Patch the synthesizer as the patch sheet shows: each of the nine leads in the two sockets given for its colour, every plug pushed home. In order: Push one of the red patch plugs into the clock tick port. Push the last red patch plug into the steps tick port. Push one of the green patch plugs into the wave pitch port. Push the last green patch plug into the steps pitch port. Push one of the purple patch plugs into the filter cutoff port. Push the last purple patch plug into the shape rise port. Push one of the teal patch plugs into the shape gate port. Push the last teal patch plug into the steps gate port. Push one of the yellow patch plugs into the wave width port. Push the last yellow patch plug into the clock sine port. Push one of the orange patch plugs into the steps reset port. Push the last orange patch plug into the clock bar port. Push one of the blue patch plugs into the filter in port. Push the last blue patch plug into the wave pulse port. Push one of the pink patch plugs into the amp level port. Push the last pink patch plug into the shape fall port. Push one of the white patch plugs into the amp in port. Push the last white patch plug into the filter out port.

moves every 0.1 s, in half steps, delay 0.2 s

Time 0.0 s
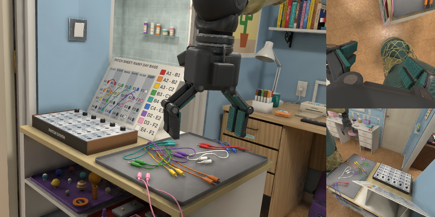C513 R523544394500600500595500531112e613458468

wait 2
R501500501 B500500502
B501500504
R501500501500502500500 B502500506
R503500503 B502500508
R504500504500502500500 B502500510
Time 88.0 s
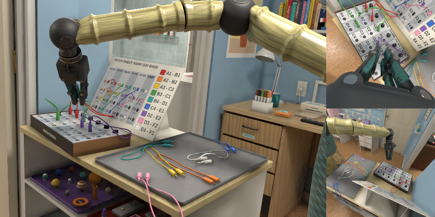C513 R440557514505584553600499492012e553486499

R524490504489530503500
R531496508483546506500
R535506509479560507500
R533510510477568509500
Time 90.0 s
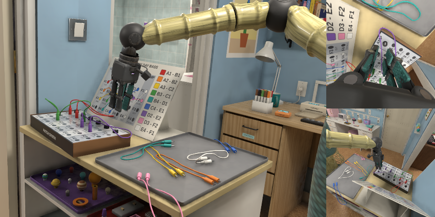C513 R471564527483597515436501423022e597479530

R544510501526574511500
R542510497527572507500
R541510495525572503500
R538510495525570500500
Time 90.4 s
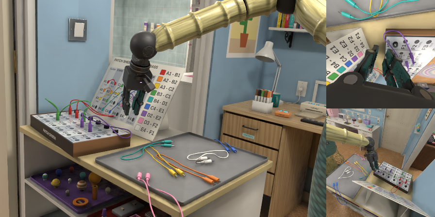C513 R481567528486591539406499467022e597465522

R537512494525570497500
R537514491525570491500
R537514491524572487500
R535516493522572486500
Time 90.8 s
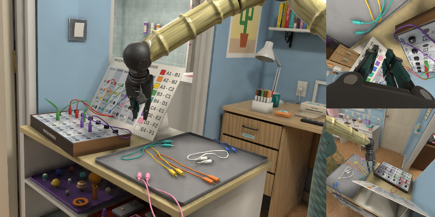C513 R490569528510582557402499519022e585458509

R535518493521570484500
R537520494518568481500
R537526494515570479500e429552467
R535536495514566477500e420550447
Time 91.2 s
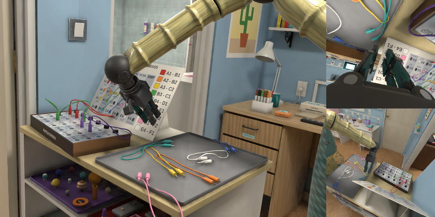C513 R498572527546570555424499565022e569463500

R530542495510558479500e430552454
R520538494505538486500e456548482
R513534498501520493500e479536502
R506520500
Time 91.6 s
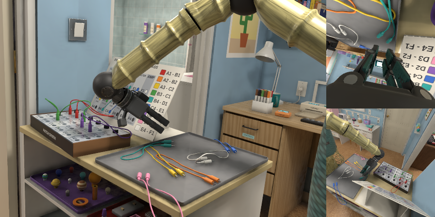C513 R506579526577556532462499593022e555473491

hold
R500500497500500500500
hold
R500502500500500500496
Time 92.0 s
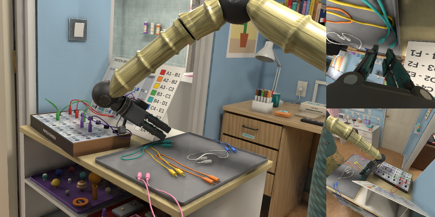C513 R508584526581553525471500596022e552478492

R506510497
R510520496
R508524497
R501522499
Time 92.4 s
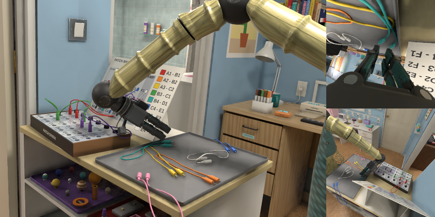C513 R508585526581553525471500596018e552478492

R499518499
R500514500
R500510500
R500506500
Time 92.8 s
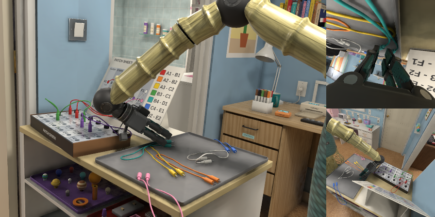C513 R509590525581553525471500596018e551481492

hold
R500500500500500500482
hold
hold
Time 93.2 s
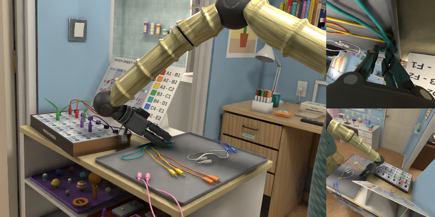C513 R509591526581553525471500596018e551482493

hold
hold
hold
hold
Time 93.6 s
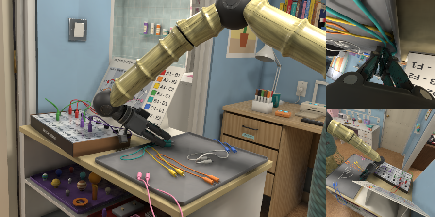C513 R509591526581553525471500596006e551482493

R499478499500494503500
R497454500497484506500
R497438503494466511500
R496438504492448517500
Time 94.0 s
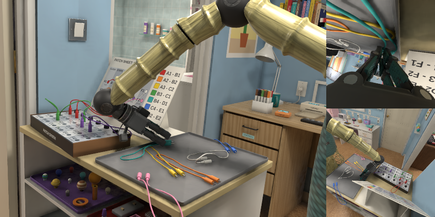C513 R509588526580554527468500595006e551480492

R489446509487436519500
R485454510485430519500
R479466510482430519500
R475472512479432516500
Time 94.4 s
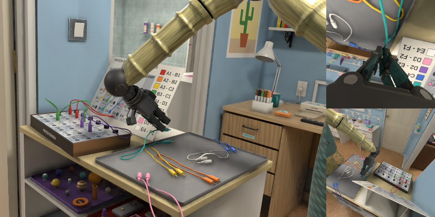C513 R507576527557565551433501574006e562462489

R472478514478432512500
R469482517476432510500
R466488515476432507500
R463492515476432505500
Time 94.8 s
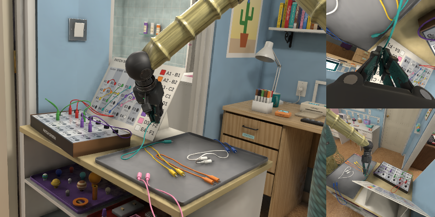C513 R501571529520578559405501531006e579449495

R463496515475430500500
R461496515475430497500
R461496515474430495500
R459500513476430490500
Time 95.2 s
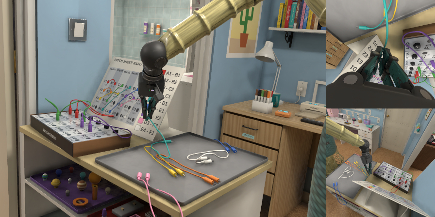C513 R493569532491588547402501480006e596451509

R459502510479432488500
R460502506480432486500
R460500503481434485500
R462500502484434482500
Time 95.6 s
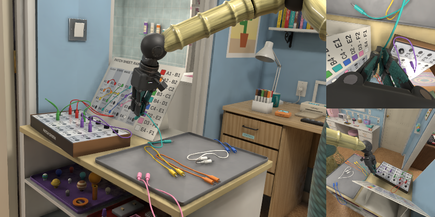C513 R484568534481595524425501434006e605463525

R462502499487434479500
R462502496490434479500
R463502495494432477500
R466500492498430476500
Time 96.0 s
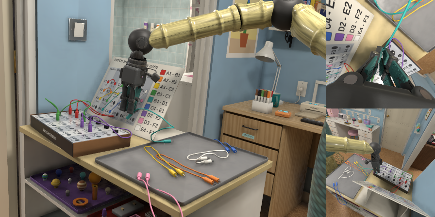C513 R476568534488599505465500406006e600479532

R465500491501428476500
R466500489504428476500
R470500490507430476500
R472500492511432477500
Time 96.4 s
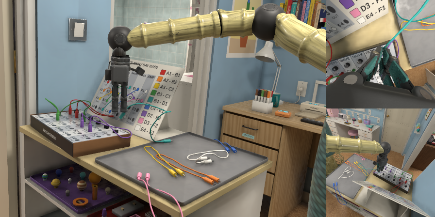C513 R469568533505600501517500402006e586488529

R473500490515432479500
R473500490517432480500
R474498495518432484500
R476498496520432486500
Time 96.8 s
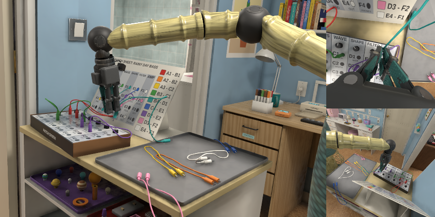C513 R463568531518597515563500423006e572491520

R476498499522432488500
R473498502524432490500
R468498505523434494500
R462502508523438497500
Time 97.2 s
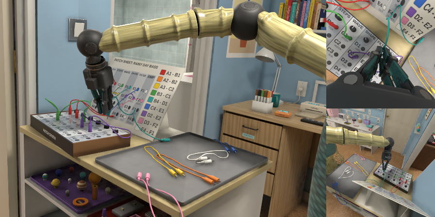C513 R457568531515592537593500463006e566489514

R453516510517454500500
R449530512510474501500
R463536509504488501500
R482530504
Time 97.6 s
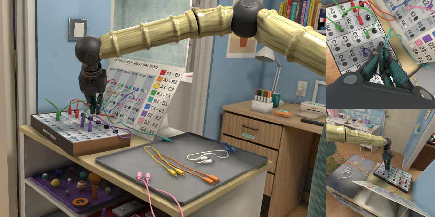C513 R447571533499585553600499503006e562489511

R497516500
hold
hold
hold
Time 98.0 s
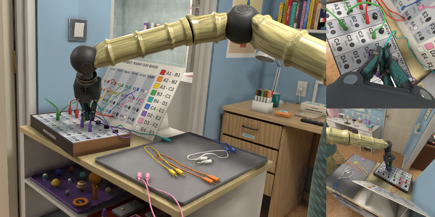C513 R445575534498585553600500505006e560492510

hold
hold
hold
R500488500
R500476500
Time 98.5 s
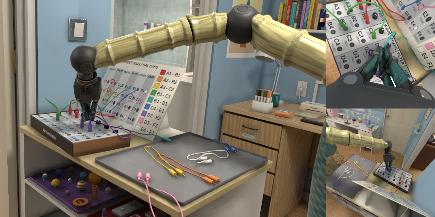C513 R445575534498585553600500505006e561492511

R500460500
R500454500
R499450499503500500500
R499452496
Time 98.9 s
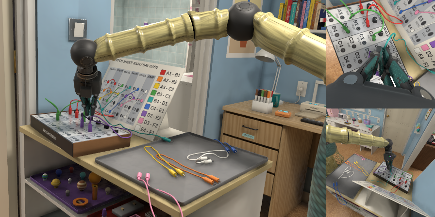C513 R444569534497585553600500505006e561490510

R497466494
R496480496
hold
hold
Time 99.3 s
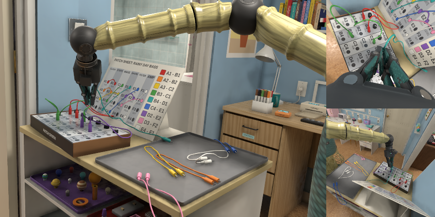C513 R444561533497584554600500505006e562485509

hold
hold
hold
hold
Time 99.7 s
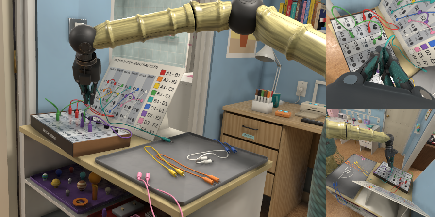C513 R444560533497584554600500505006e562485508

hold
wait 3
R501520501
R500540503
R499552504
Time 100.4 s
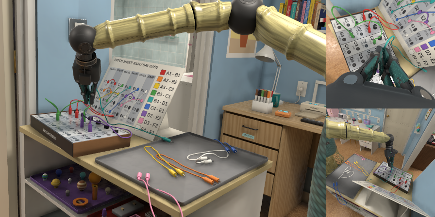C513 R444560533497584554600500505006e562485508

R499552501
R501546499
R501536499
R500522500
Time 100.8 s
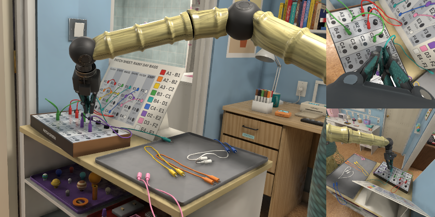C513 R444570534498584554600500505006e560490509

hold
hold
hold
hold
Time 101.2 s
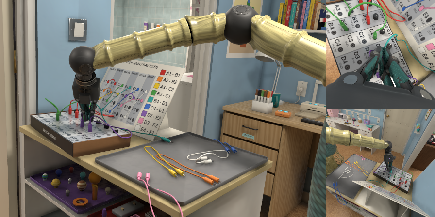C513 R444575534498584554600500505006e560492510

hold
R501500499
R504502499501500499500
R506506500504500499500
